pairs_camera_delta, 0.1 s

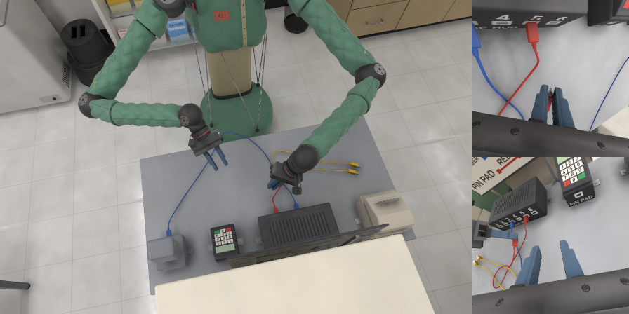R -57 29 1177, 49 83 27, -87 44 21, 31. L 137 109 1210, -43 51 74, -90 -33 -30, 9. Base. Camera 2096, -5 -42 -91

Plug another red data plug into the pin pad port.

R: position x=-11 y=-11 z=+4 rotation rx=+0.4 ry=+2.0 rz=-2.6 | L: position x=-35 y=-6 z=-5 rotation rx=-0.2 ry=-9.6 rz=-0.6 grip=-9 | base forward=+0 left=+0 turn_left=+0.0
